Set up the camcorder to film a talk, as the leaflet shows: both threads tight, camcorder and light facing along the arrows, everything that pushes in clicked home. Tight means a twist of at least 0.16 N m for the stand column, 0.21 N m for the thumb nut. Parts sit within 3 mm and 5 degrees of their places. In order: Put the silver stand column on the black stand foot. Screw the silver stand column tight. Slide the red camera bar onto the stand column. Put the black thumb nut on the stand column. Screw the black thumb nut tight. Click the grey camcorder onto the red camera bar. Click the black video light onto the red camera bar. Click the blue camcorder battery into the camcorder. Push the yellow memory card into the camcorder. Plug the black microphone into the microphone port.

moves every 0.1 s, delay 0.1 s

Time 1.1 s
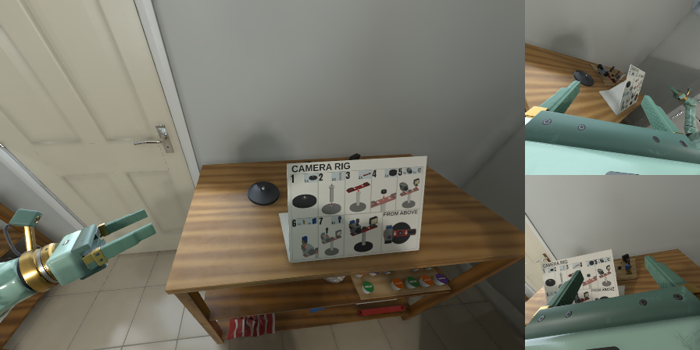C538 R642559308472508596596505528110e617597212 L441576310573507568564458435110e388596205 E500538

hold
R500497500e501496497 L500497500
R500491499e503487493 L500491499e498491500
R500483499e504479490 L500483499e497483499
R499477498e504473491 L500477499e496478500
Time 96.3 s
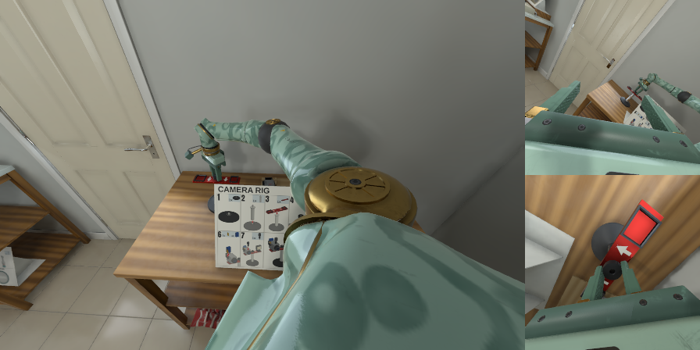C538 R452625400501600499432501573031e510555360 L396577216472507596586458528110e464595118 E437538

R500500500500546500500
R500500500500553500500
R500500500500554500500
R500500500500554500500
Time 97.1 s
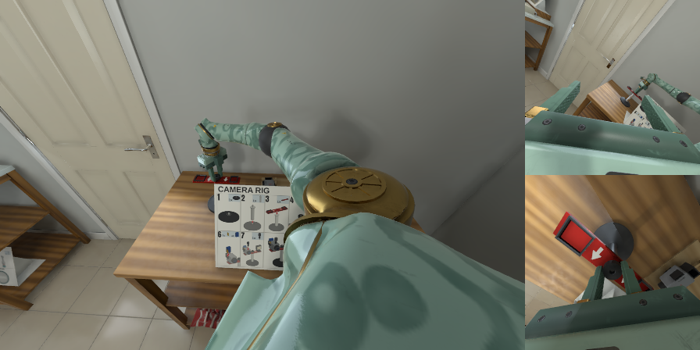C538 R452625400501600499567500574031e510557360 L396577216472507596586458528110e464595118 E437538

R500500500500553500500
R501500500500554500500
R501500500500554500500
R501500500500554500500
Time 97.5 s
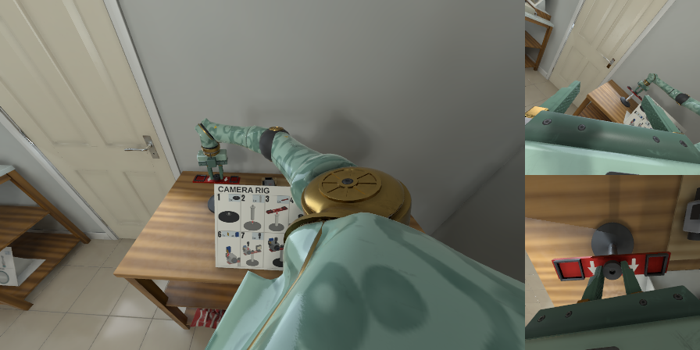C538 R452625400500600499600500501031e510560359 L396577216472507596586458528110e464595118 E437538

R501500500500554500500
R501500500500553500500
R501500500500553500500
R501500500500553500500
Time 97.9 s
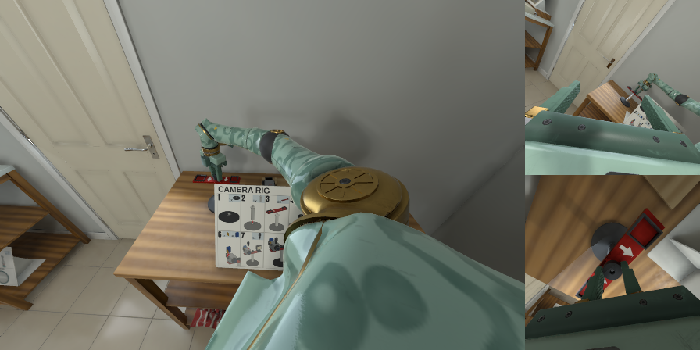C538 R452625400500600499569499428031e511561359 L396577216472507596586458528110e464595118 E437538

R501500500500554500500
R501500500500553500500
R501500500500554500500
R501500500500554500500
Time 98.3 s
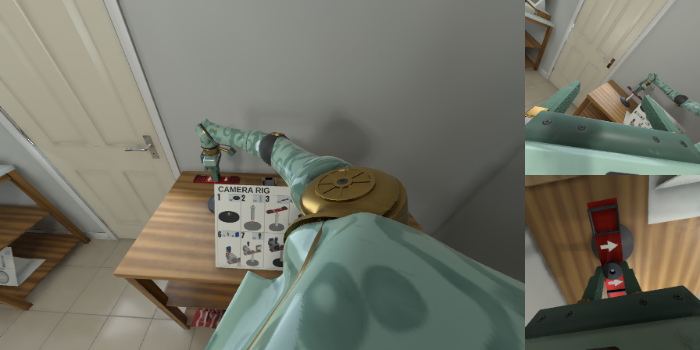C538 R452625400500600500504500400031e510563358 L396577216472507596586458528110e464595118 E437538

R501500500500549500500
R501500500500531500500
R501500500500510500500
hold
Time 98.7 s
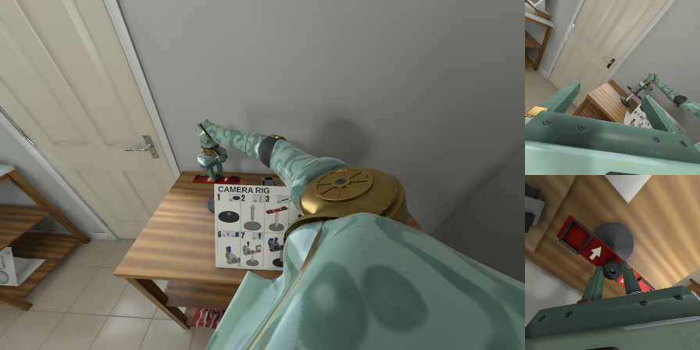C538 R452625400501600500439500421031e510565358 L396577216472507596586458528110e464595118 E437538

hold
R501500500500500500510
hold
hold
hold
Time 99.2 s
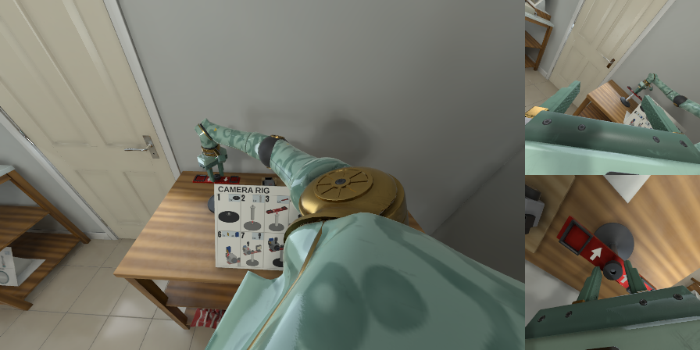C538 R452625400501600500439500421041e510565358 L396577216472507596586458528110e464595118 E437538

R500499499500487500500
R500499499500465500500
R500499500500451500500
R500499500500448500500
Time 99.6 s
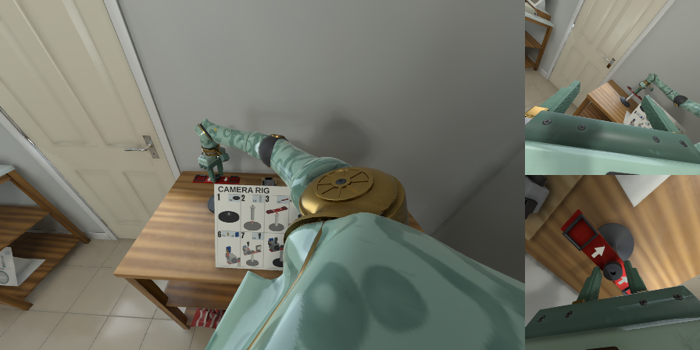C538 R452625400501600499461500408041e510564358 L396577216472507596586458528110e464595118 E437538

R500500500500447500500
R500500500500446500500
R500499500500446500500
R500499500500447500500
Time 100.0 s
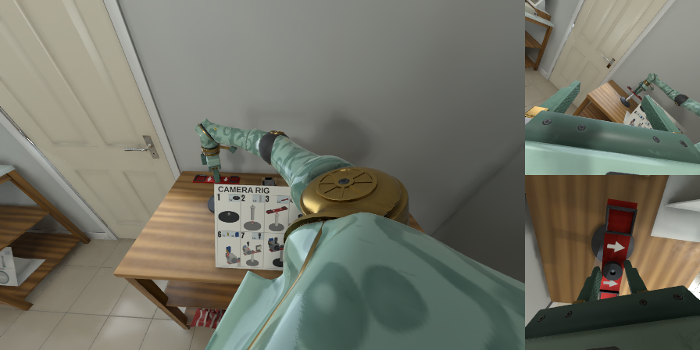C538 R452625400500600499531499405041e510562359 L396577216472507596586458528110e464595118 E437538

R500499500500446500500
R501500500500448500500
R501499500500447500500
R500499500500447500500
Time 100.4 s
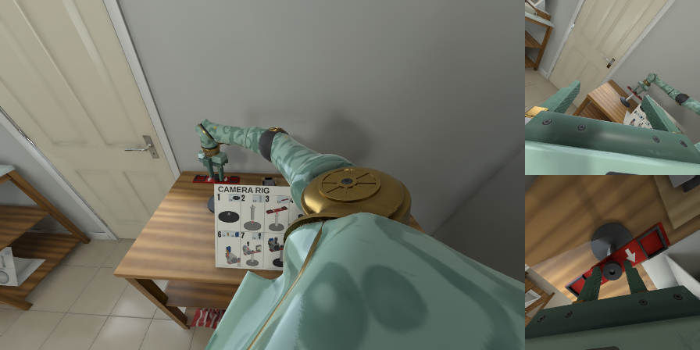C538 R452625400501600499595499467041e510560359 L396577216472507596586458528110e464595118 E437538

R500500499500446500500
R500500499500446500500
R500500500500447500500
R500499500500447501500
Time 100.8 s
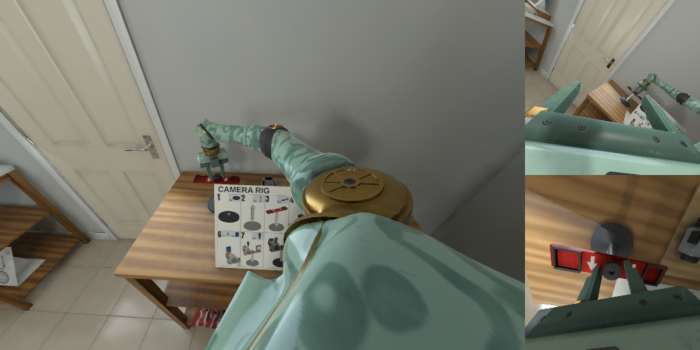C538 R452625400501600499588499548041e510558359 L396577216472507596586458528110e464595118 E437538

R500499500500446501500
R501500500500446500500
R500500500500446500500
R500499500500446500500
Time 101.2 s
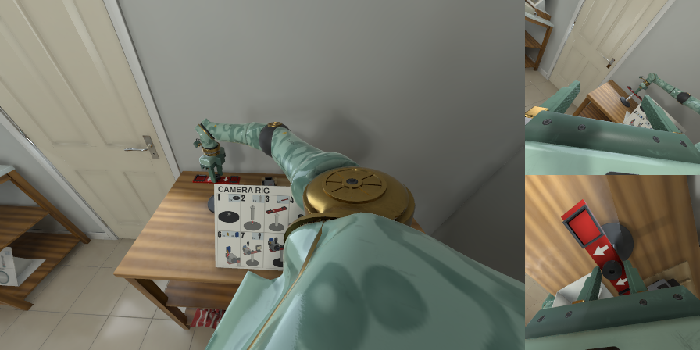C538 R452625400501600499526501597041e510556360 L396577216472507596586458528110e464595118 E437538

R500499500500446500500
R500499500500446500500
R500500499500459500500
R501500499500481500500
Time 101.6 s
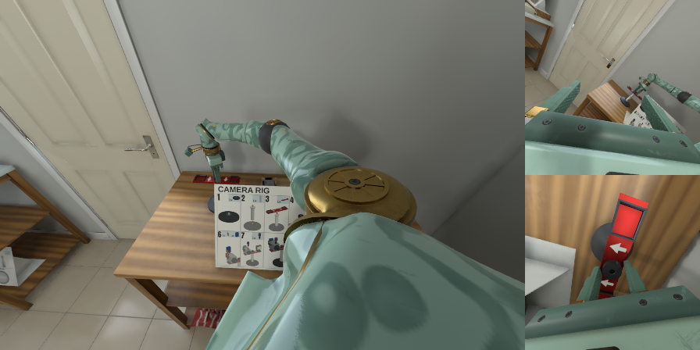C538 R452625400501600499446501584041e510555360 L396577216472507596586458528110e464595118 E437538

R501499500500495500500
hold
R500500500500501500460
hold
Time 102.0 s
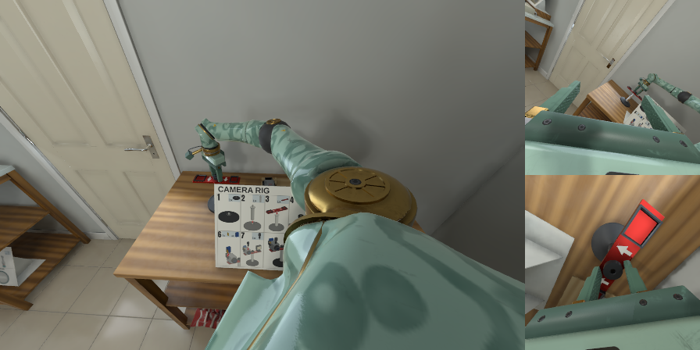C538 R452625400501600499432501573041e510555360 L396577216472507596586458528110e464595118 E437538

hold
hold
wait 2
R500500499500523500500
R500500499500546500500
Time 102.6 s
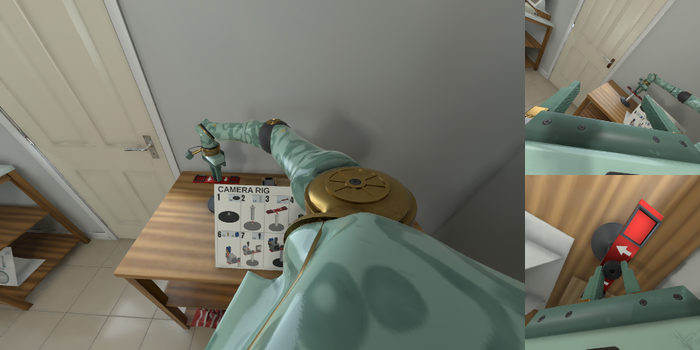C538 R452625400501600499436501577030e510555360 L396577216472507596586458528110e464595118 E437538

R500500500500553500500
R500500500500553500500
R500500500500553500500
R500500500500554500500e501507499
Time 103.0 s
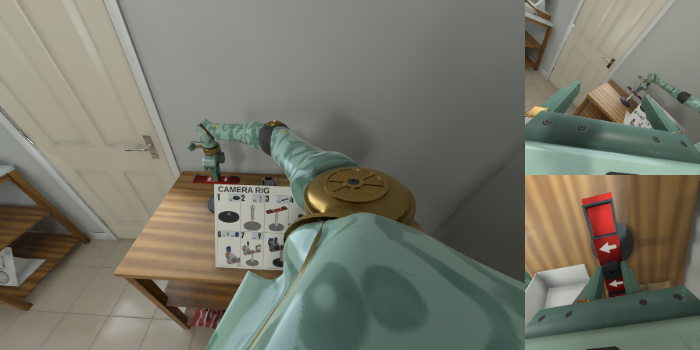C538 R452625400501600499511501599030e510556360 L396577216472507596586458528110e464595118 E437538

R500500500500554500500
R500500500500554500500
R500500500500554500500
R500500500500554500500
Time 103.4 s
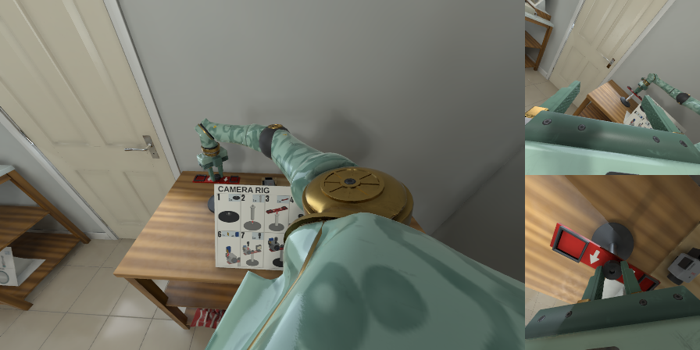C538 R452625400501600499581500559030e510558359 L396576216472507596586458528110e464595118 E437538

R500500500500554500500
R501500501500554500500
R501500501500553500500
R501500501500553500500
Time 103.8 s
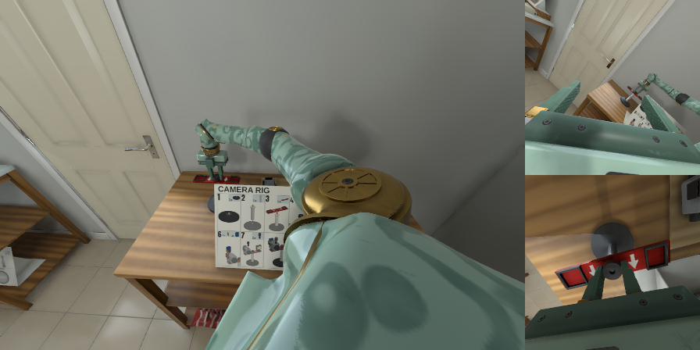C538 R452625400501600499598499481030e510560359 L396577216472507596586458528110e464595118 E437538

R501500501500554500500
R501500500500553500500
R501500500500553500500
R501500500500554500500
